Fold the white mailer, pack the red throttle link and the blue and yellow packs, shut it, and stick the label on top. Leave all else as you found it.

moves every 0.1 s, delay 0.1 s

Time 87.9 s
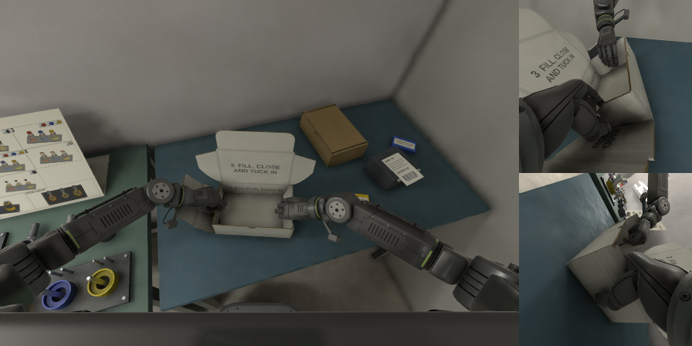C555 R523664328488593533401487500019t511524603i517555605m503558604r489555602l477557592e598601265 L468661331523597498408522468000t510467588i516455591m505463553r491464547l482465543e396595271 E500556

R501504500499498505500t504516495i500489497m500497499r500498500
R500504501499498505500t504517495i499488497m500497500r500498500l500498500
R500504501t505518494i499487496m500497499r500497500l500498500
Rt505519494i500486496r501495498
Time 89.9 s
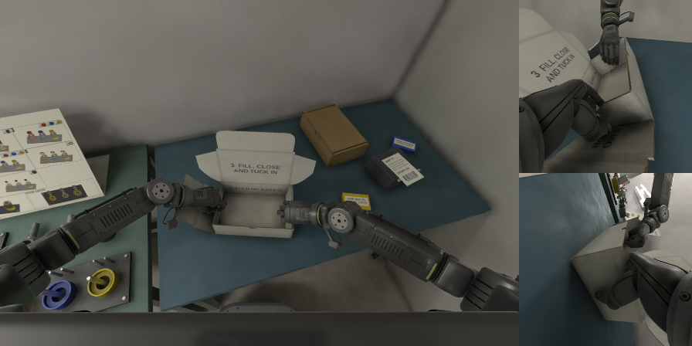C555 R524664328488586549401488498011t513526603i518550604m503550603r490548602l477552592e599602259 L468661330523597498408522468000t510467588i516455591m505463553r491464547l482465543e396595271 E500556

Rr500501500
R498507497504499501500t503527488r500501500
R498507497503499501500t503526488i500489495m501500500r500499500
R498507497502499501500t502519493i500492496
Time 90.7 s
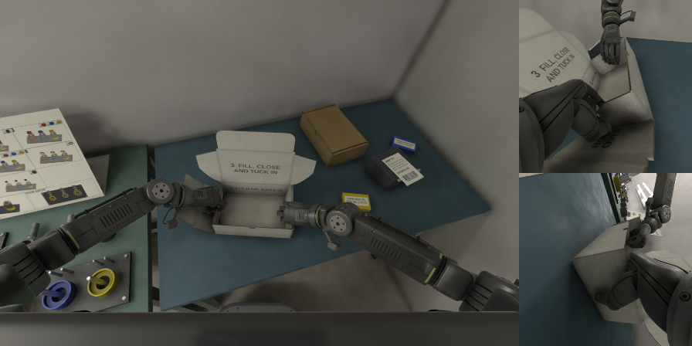C555 R524664327489587549401488498013t512523604i517549604m503549602r490548601l477552592e599602259 L468661330523597498408522468000t510467588i516455591m505463553r491464546l482465542e396595271 E500556

R500510499m500501500r500502500
R501511499m500499500
R501513499t502503499m500499500
R502514499
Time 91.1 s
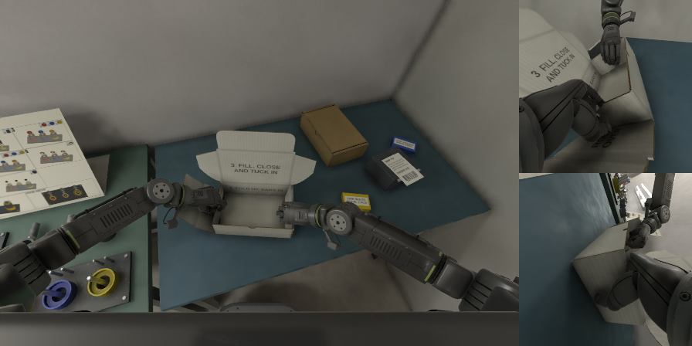C555 R523664327488587548401488498016t512522604i518551604m503550602r490550601l477554592e599602260 L468661331523597498408522468000t510467588i516455591m505463553r491464547l482465543e397595272 E500556

R502514499
R502514499t503504499i499499499
Rt502501501i500502501m501505503r500504501l500502500
Rt501505500i500500501m501504503r500499501l500497500
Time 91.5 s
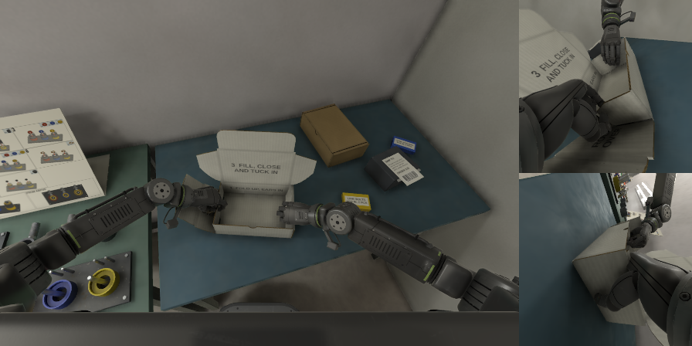C555 R524665328489587547401488499016t512522603i517551604m503550602r490551601l477554592e599602260 L468661331523597498408522468000t510467588i516454591m505463553r491464547l482465543e397595272 E500556

Rt501509498i500497499m500502501
Rt501510498m500499500
Rt500506499i500498499m500499500
Rt500504499i500499500m500501500
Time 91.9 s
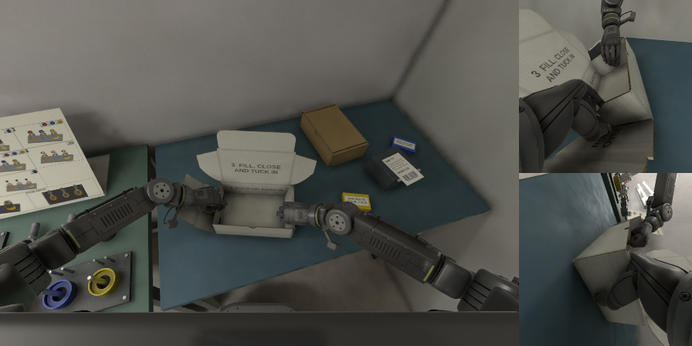C555 R524665328490588547401489499016t513523604i517551604m503553604r490550602l476551592e599603260 L468661331523597498408522468000t510467588i516454591m505463553r491464547l482465543e397595272 E500556

Rt500502500i500500501 Lt505488494i503513492
R501509499t500501500 L500511498t502496498i501505497
R501506499i500501500m500501501 L500510498499500501500t500501500i500499500
R501503499t500501500 L500508497t500502500
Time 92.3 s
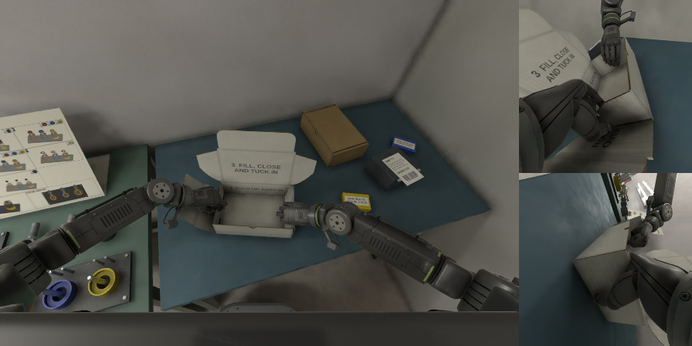C555 R524665327490588547401489499018t512522604i517553606m503554604r490550603l476551592e599603260 L468661331523597499408522468000t510467587i516454591m505463553r491464547l482465543e397595272 E500556

R500501499t501500500 L500505497499500501500t500501500
R500500499 L500501498499500501500t500501500
L500497498t500502500i500498500
R501501499t499501500 L500492498t501508502i499491500m500501503r500501502l500501502
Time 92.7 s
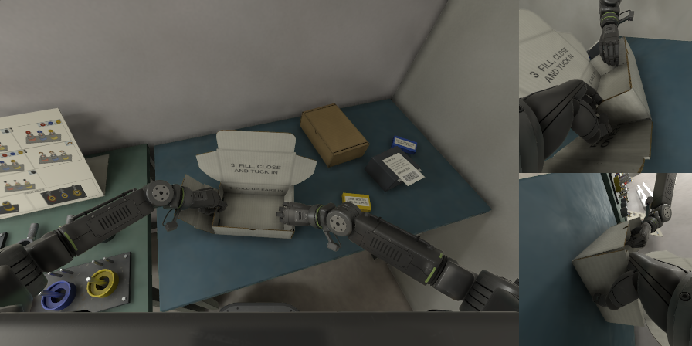C555 R524664326489587548401488498021t514521605i517554605m503555605r490550603l476551592e599602258 L468661329523597499408521468000t510468588i516453591m505462553r491464547l482465543e396594270 E500556

L500486498t501514502i498485500m500501505r500503504l500501503
Rt499501500 L500478498t501519502i497482500m500500506r500501505l501502505
L499470499t501518506i498482504m500500505r500501503l500501503
Rm500501500 L495461500502502499500t501516511i499483511m500500504r500500502l500500502
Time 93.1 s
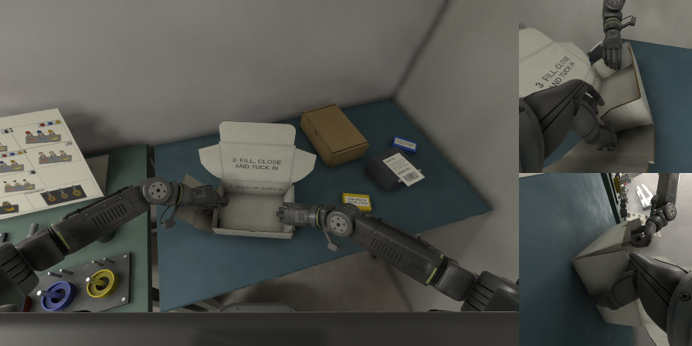C555 R524664326488587549401488497021t513520605i517554605m503555605r490550603l476551592e600602257 L468655328522597499407521468023t511485590i513436592m505463558r491466551l482466547e394592270 E500556

L488454501503504498500t501516513i500483513m500500503r500500502l500500501
L478452502505506497500t500516508i500486507l501500501
L469454504505508495500t501511502i501492501r500500502l501500501
L459462505506508495500r500500502l500500501
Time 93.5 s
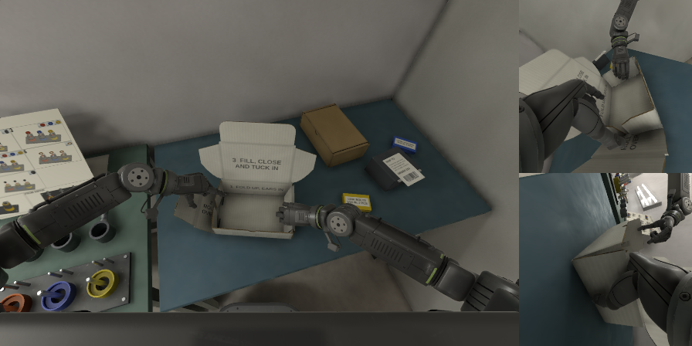C555 R524664326488586549401488497022t513520605i517554605m503556605r490550603l476551592e600602257 L463639329525597502407524474055t512506604i512413605m505463562r491466554l482467548e387585268 E500556

L454471506506508495500t500503499l500500501
L466483504i500499500
L483493501502503498500
L496499500
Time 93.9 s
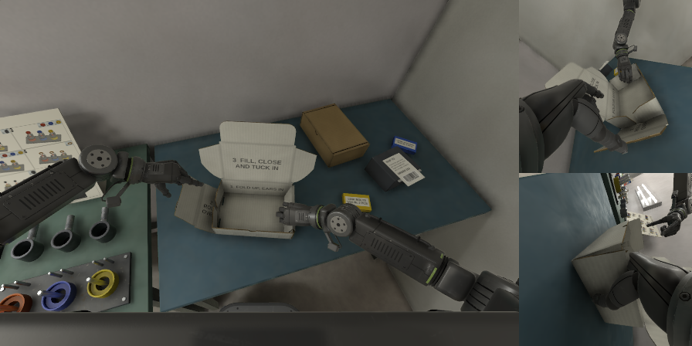C555 R524664326488586549401488497022t513520605i517554605m503556605r490550603l476551592e600602257 L449629332530595505406530483060t512510603i513412604m505463562r491466555l482467549e382578264 E500556

hold
L501500499
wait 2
L501500498
L500500497
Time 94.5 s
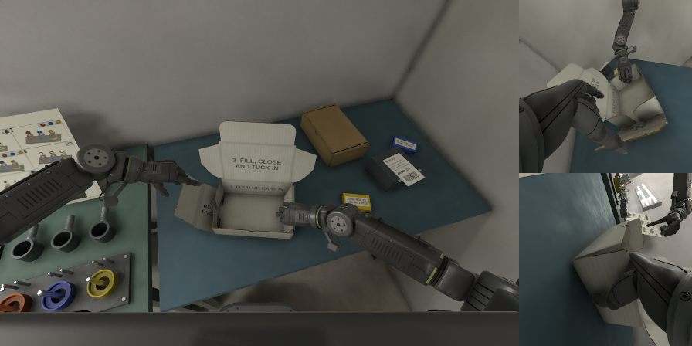C555 R524664326488586549401488497022t513520605i517554605m503556605r490550603l476551592e600602257 L449629332530595505406531484060t512510603i513412604m505463562r491466555l482467549e382578264 E500556

hold
hold
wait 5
Lm500500501
Li501499499m500500508r500501503l500501501
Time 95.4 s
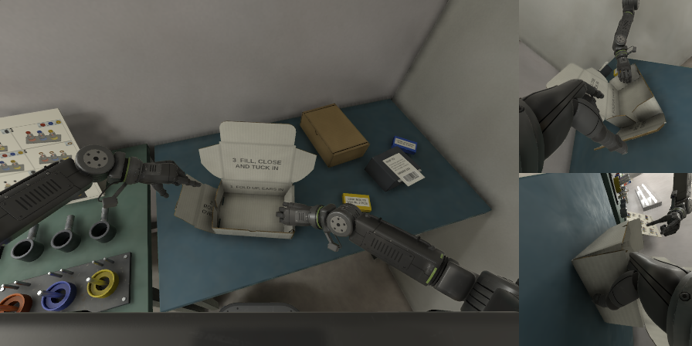C555 R524664326488587549401488497022t513520605i517554605m503556605r490550603l476551592e600602257 L448629331530595505406531484060t512510603i513412604m505463562r491466555l482467549e381578263 E500556

Li503499500m499493525r500501518l502504509
Li504498500m498470539r498481541l500495530
Lm499451532r498451542l496468539
Lm499457515r499450525l491446525
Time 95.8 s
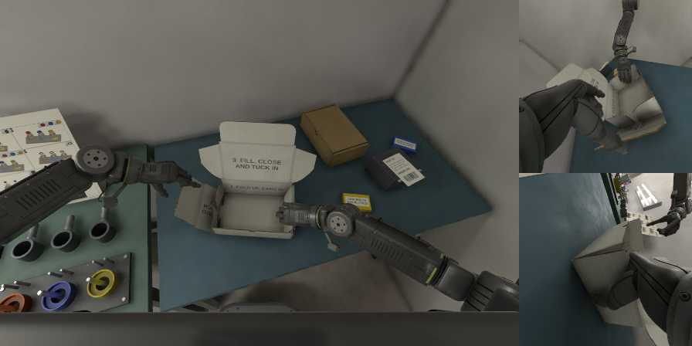C555 R524664326488587549401488497022t513520605i517554605m503556605r490550603l476551592e600602257 L448629331530595505406531484068t512510603i517412605m504446598r490459589l483468572e381578263 E500556

Lr500467505l495453505
Lm500491499r500486498l499478496
Lm500496500r500492499l501493497
hold
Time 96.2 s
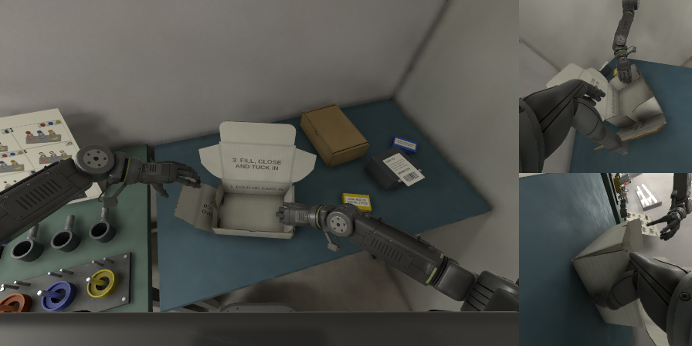C555 R524664326488587549401488497022t513520605i517554605m503556605r490550603l476551592e600602257 L448629331530595505406531484080t512510603i517412605m503412605r490414602l477416588e381578263 E500556

Ll500498499
Ll500498499
Ll500498499
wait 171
R501503498 L480502500501500497500t500496501i500501500m500501500r500501500l500501500
R501505498 L459506501501500494500t500490502i500505501m500507500r500506500l500505503
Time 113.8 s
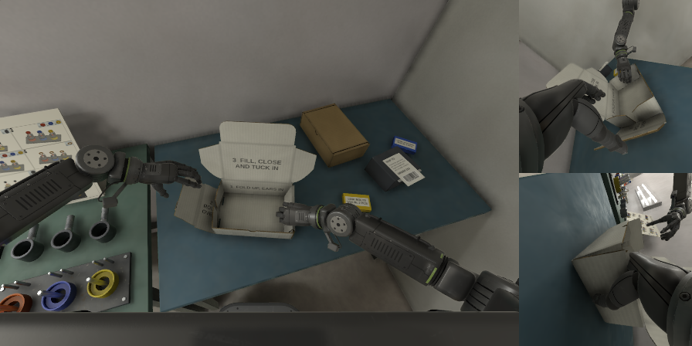C555 R524664326488587549401488497022t513520605i517554605m503556605r490550603l476551592e600602257 L448629331531595505406531484080t512510603i517412605m503410605r490410602l477412586e381578263 E500556

R501506498501501500500 L445513502501501492500t500491501m500511500r500510500l500507504
R501507498 L446521502502501491500t500496501m500505500r500504500l500501501
L457534501502501491500i501498499m500502500r500502500l500502501e511518503
L473544500502500492500t500501500e517525509
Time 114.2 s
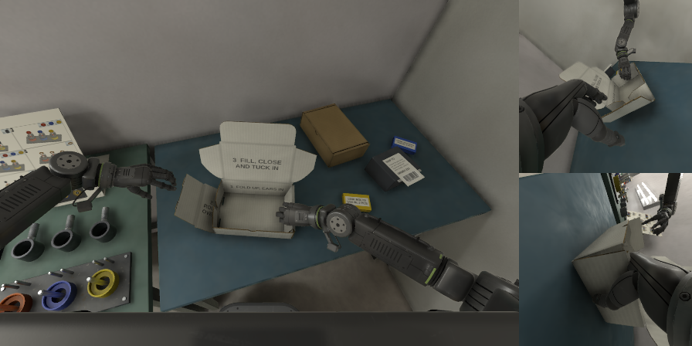C555 R524665326489587548401488498022t513520605i517554605m503556605r490550603l476551592e600602258 L430635333540591507410541485070t512502605i517420607m503419605r490418602l476417588e381579261 E500556

L497546499501500495500
L517540498
L524523498500500500500t500498500i500494498m500501500
L522506498t500489501i500498500m500503500
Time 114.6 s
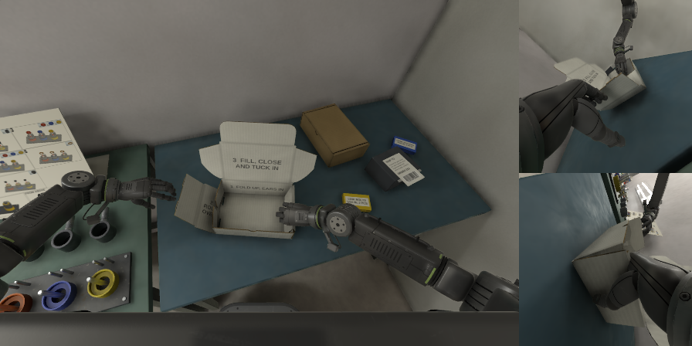C555 R524665326489587548401488499022t513520605i517554605m503556605r490550603l476551592e599602258 L429650332547588507413547486070t512502605i518421607m503419605r490418602l476418589e388588263 E500556

L526487498t500501500i500497499m500501500
L534475497500500501500i500498499m500499500
L544471497500500502500t500505499i500500499
L551474496499500504500t500497500i500499500m500501500e493490502
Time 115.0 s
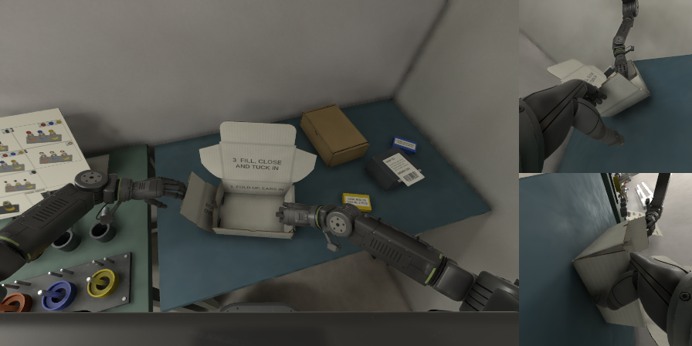C555 R524665326489587548401488499022t513520605i517554605m503556605r490550603l476551592e599602258 L439645332546589507412546486070t512501605i518418606m503420605r490418602l476418589e388588262 E500556

L556482496499500505500t501487501i500503501m500503500e499494508
L558491495500500505500t500501500i500501499m500499500e505501513
L556507496502502505500m500498500
L550522497505504505500
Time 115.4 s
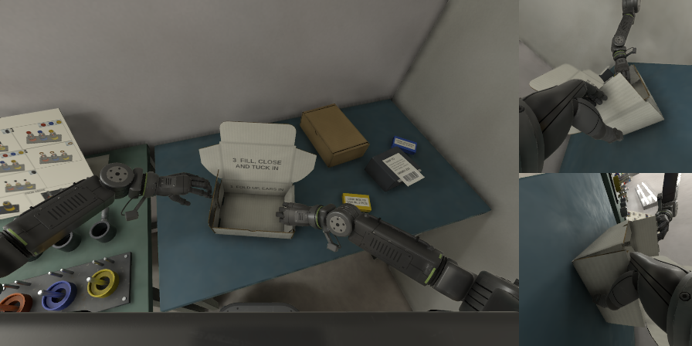C555 R524665326489587548401488499022t513520605i517554605m503556605r490550603l476551592e599602258 L459640330540592507410540486063t513497605i518421606m503420605r490418602l476418589e387586264 E500556

L536531499509507505500i500498499
L523533501513509505500t500499500i500500499m500502500r500502500l500502501
L513527502515509506500t500496500i500503500m500501500r500503500
L508520502514508506500t501488501i500508501m500504500r500505500l500503501
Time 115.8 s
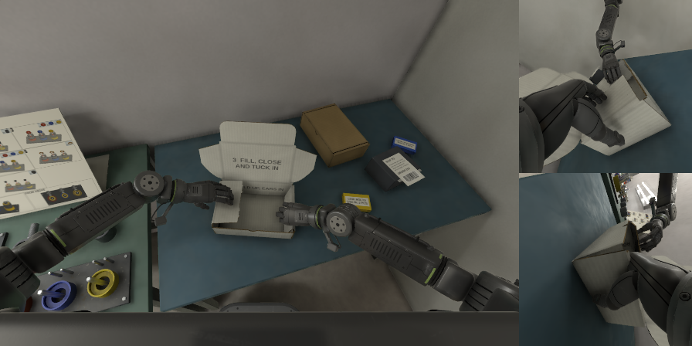C555 R524665326489587548401488499022t513520605i517554605m503556605r490550603l476551592e599602258 L471651330535592514407536498067t512500605i517421605m503420605r490419602l476419590e394593268 E500556

L505513501511506506500t501477499i500513501m500507500
L503511501509505506500t501477498i500513500m500508500r500507500l501505502
L502509501508504506500t500491499i500507500m500503500
L502509500507504505500t500505500i500498500m500502500r500501500l500506501
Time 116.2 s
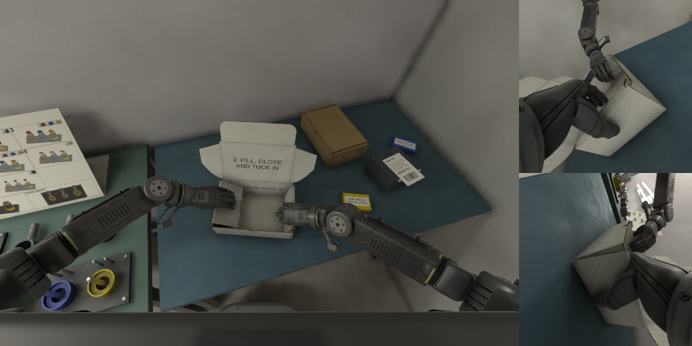C555 R524665326489587548401488499022t513520605i517554605m503556605r490550603l476551592e599602258 L472656331530592525405529510044t513485605i517429606m503428605r490426602l477424591e397596269 E500556

L502509500506503504500t500501500i501500500r500504500l500507500
L502509500504503504500t500495499i501502500m500502500r500506500
L501508500503502504500t500492499i500505500
L501507500502502504500t501493499
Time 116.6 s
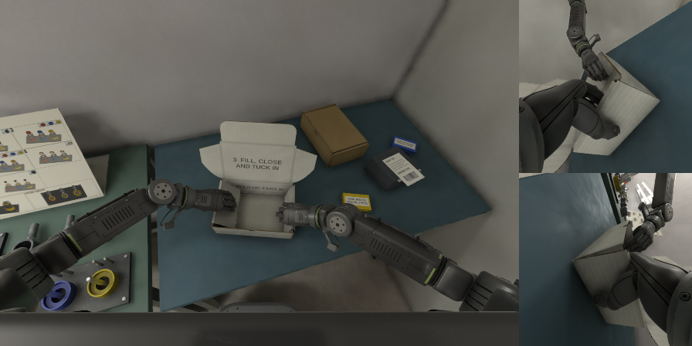C555 R524665326489587548401488499022t513520605i517554605m503556605r490550603l476551592e599602258 L472658331527591530404523516044t512486605i517429605m503429605r490432602l477431592e398597269 E500556

L501507500501501504500t501493499i500504500m500502500l500501500
L500506500501501504500t502491499i500505500m500503500r500502500l500502500
L500506500500501504500t502489498i500505499
L499507499500501504500t502488498i500506499m500503499r500503500l500502500
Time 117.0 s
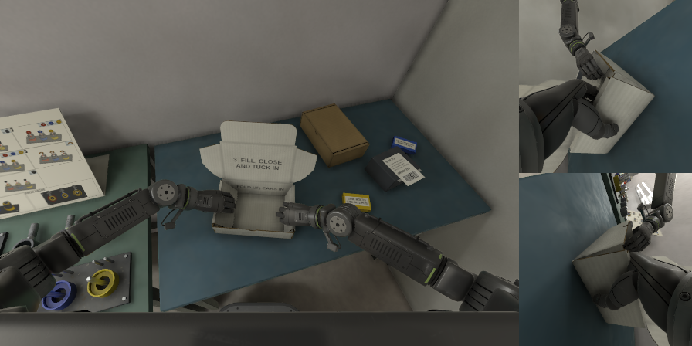C555 R524665326489587548401488499022t513520605i517554605m503556605r490550603l476551592e599602258 L472660332523592532403518518038t512483604i517433605m503431605r490434602l477433592e398597270 E500556

L499508499499500504500t502487498i500506500m500503499l500502500
L499509499499499504500t502487498i500506500m500503500r500502500l500502500
L500509498499498503500t503487498i500506500m500504500r500502500l500503500
L500509498499498502500t503486497i500507499m500504500r500503500l500503500
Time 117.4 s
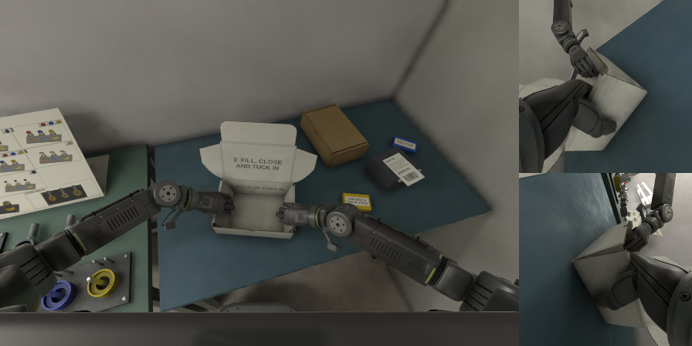C555 R524665326489587548401488499022t513520605i517554605m503556605r490550603l476551592e599602258 L470663332518593532402513518028t511477603i517438605m503435605r490437602l477435592e399596271 E500556

L500507498t503485496i500507499m500504499r500504500l500503500
L500505498498500499500t504484495i500507498m500504499r500504500l500503500
L500504499498501497500t504484495i500507498m500504499l500503500
L500503499498501495500t505484495i500506499m500504500r500502500
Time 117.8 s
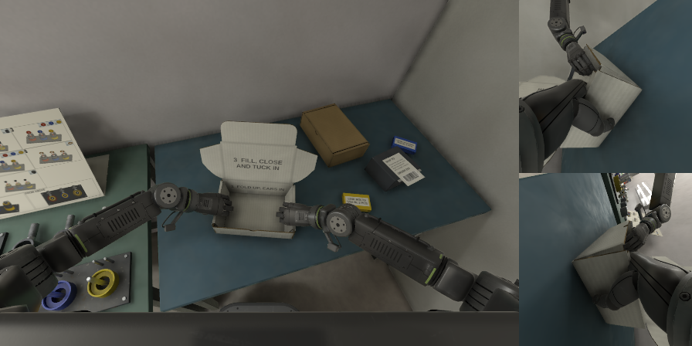C555 R524665326489587548401488499023t512519605i517554605m503556605r490550603l476551592e599602258 L469665331517594531402513516017t511472602i517444604m503440604r490441602l477439592e399597270 E500556

L501502499499502494500t505484495i500505499m500503500l500502500e502502499
L501502498499502495500t505483494i500506499m500503500r500502500l500502500
R501505499 L502502499t505483493i500507498m500503499r500503500l500503500
Rt500504499m500499500 Lt505482493i500507498m500503499
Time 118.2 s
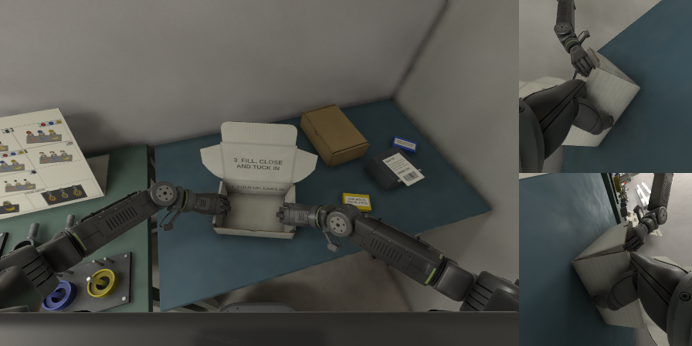C555 R524665326489587548401488498023t512519605i517554605m503556605r490550603l476551592e599602258 L469665331523593530403518518010t511468602i517447604m503444604r490443602l477442592e399597270 E500556

Ri500499500 Lt505481492i500508497m500503499l500502500
Lt505480492i500509498
Rt500506499 Lt506479491
Ri500498499 Lt506478490i500508498m500501500
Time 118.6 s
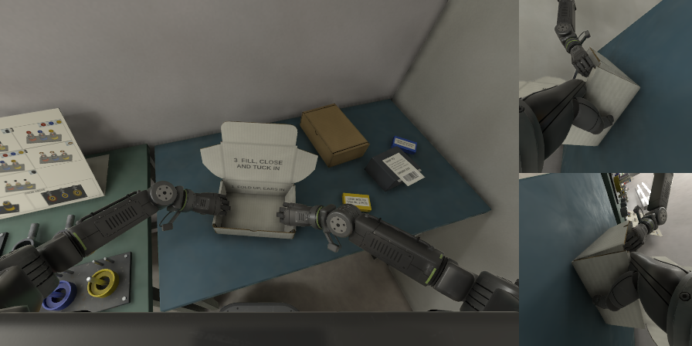C555 R524665326489587548401488498023t512519605i517554605m503555605r490550603l476551592e600602258 L469665332523593529403518518006t512468602i517449603m503448603r490445602l477444592e399597270 E500556

Lt506477489i500508497m500501500
Ri500499500 Lt506477488i500508497m500501500
Rt501507499i500499500 Lt506476488
Rt501508499i500498500 L504502498501500498500
Rt501507499 L504502497504500499500
Rt500506499i500499500 L504503496508500500500i500508496
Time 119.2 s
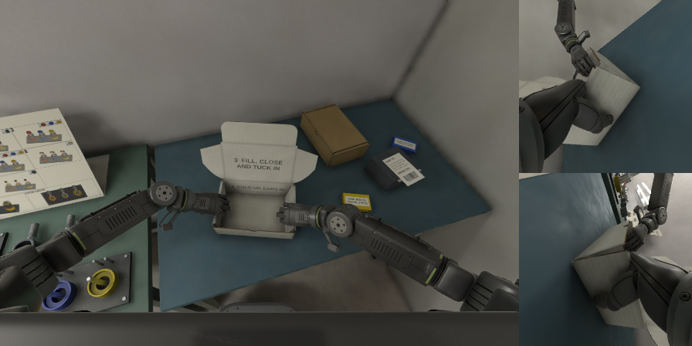C555 R524665326489587548401488498022t512519605i517553605m503555605r490550603l476551592e600602258 L469665332523593530403518518005t512467602i517450604m503448603r490445602l477444592e399597270 E500556

Rt500505500 L505503495511500501500
L505503495513500501500
Rt500504500i500501500 L505504494514499501500t503476487
L504505495514499501500
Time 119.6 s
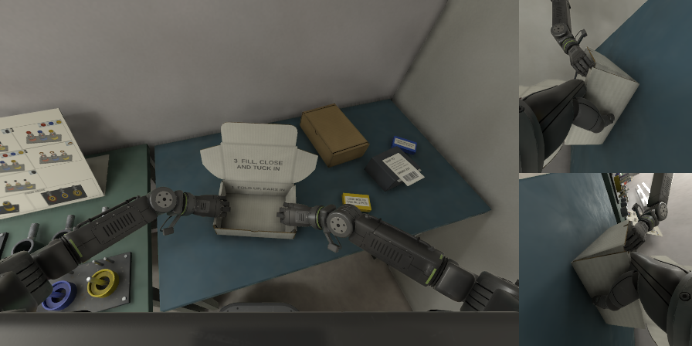C555 R524665326489587548401488498023t512518605i517552605m503555605r490550603l476551592e599602258 L469664331521589540403515518005t514466602i518450603m503448603r490445602l477444592e397597267 E500556

L503505496511499501500
L503506496508500500500
Rt501505499 Lt501474486i499512496m500504499r500503500l500503500
Li499511496r500504500
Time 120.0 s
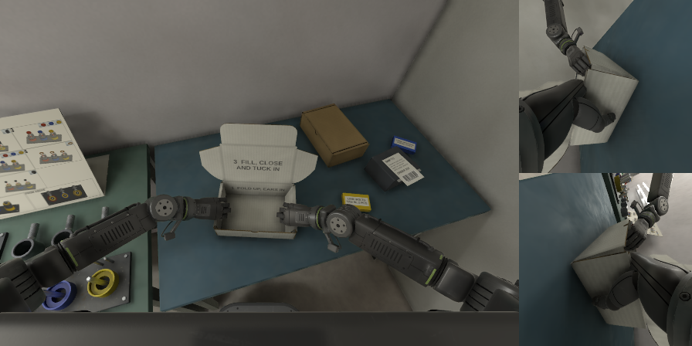C555 R524665326489587549401488498024t512517605i517553605m503555605r490550603l476551592e599602258 L469664331519586548402512517005t516467602i518450603m503448603r490445602l477444592e396597265 E500556

Rt501504499 L503507497504502500500
L503507497503502500500t500481491i499508497m500502499r500501500
Rt501505499 L503507497502501500500t500493498i500503499m500501500r500499500l500499500
Rt501508499i500498500 L502507497t500501500i501500500m500499500r500498500
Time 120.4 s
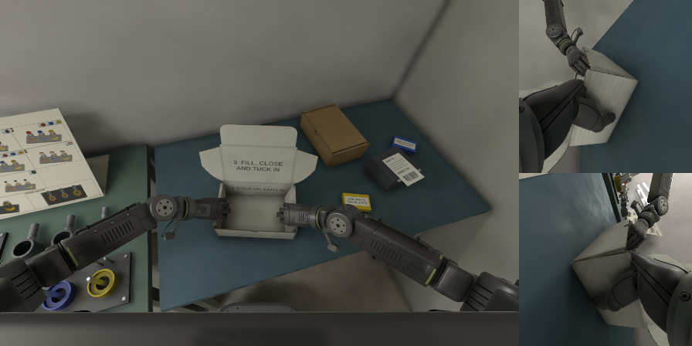C555 R524665326489587549401488498025t512517605i517553605m503555605r490550603l476551592e599602258 L469664331519586547402512518004t516467603i517450603m503449603r490449602l476447592e396597265 E500556

Rt501512498i500497499m500499499 L502508497502501500500i500499500m500498500r500497500l500498500
Rt501513498i500496499 L501509498t500501499i500498500m500497500r500497500l500497500
Rt501511498 L500510498m500499500
Rt501510498i500499500 L500511498m500501500
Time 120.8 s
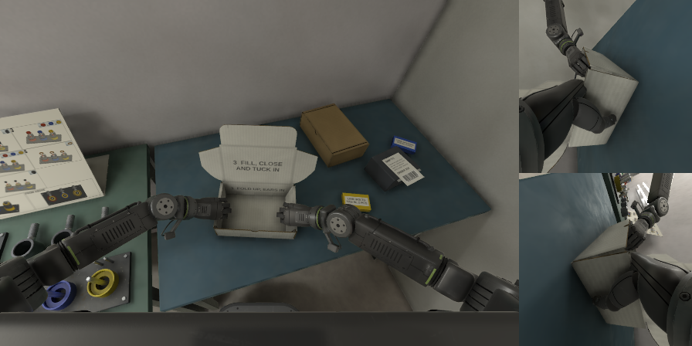C555 R524665326489587549401488498021t512518605i517551605m503554605r490550603l476551592e599602258 L469664331519587545402512518009t516470603i518448604m503447603r490446602l476445592e396597266 E500556

Rt501508499 L499513498503500500500t501498500i500501500m500502500
Rt501507499i500501500 L499514499i500502500
Rt501506499m500501501 L499514499i500502500
Rt501505499i500501500 Lt501497499
